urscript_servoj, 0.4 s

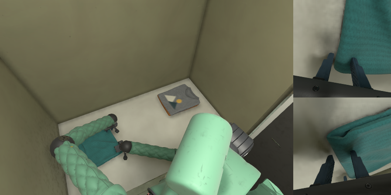R joints 8 9 -43 100 -7 -70 55, 653 68 38, 55 12 -83, 10 97 21, 36. L joints 78 14 -125 75 67 -56 71, 832 52 36, 22 18 -96, 10 97 20, 36. Torso joints 930. Base. Camera 53 214 1404, 49 -36 -79, -62 -79 -2
servoj([0.1315, 0.1518, -0.7462, 1.7447, -0.1199, -1.2259, 0.9622]) # right
rq_move(172) # right
servoj([1.3540, 0.2501, -2.1865, 1.3074, 1.1623, -0.9756, 1.2388]) # left
rq_move(171) # left
set_torso([0.930])
set_base([0.000, 0.000, 0.0000])

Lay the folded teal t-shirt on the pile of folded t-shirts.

servoj([0.1265, 0.1498, -0.7457, 1.7174, -0.1248, -1.1961, 0.9657]) # right
servoj([1.3301, 0.2424, -2.1847, 1.2791, 1.1521, -0.9639, 1.2330]) # left
set_base([0.000, 0.000, -0.0005])
